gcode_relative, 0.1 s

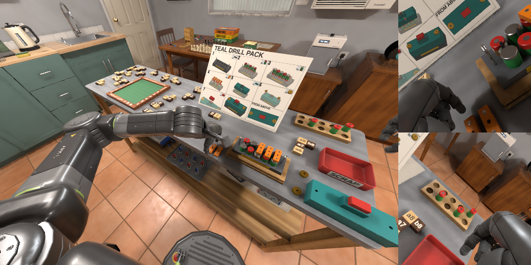R 461 -336 151, 0 0 -100, 98 -17 0, 14, tips 15 26 124, 15 66 125, 6 44 75, -10 40 66, -21 39 60. L 453 90 -5, 0 0 -100, -95 30 0, 39, tips 15 -9 124, 14 -83 125, 6 -43 74, -10 -41 66, -21 -39 60. Base. Head 18 40. Camera 134 25 416, 64 24 -73, 31 -95 -4

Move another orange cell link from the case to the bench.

T2 G91 G1 X-0.2 Y-3.0 Z14.9
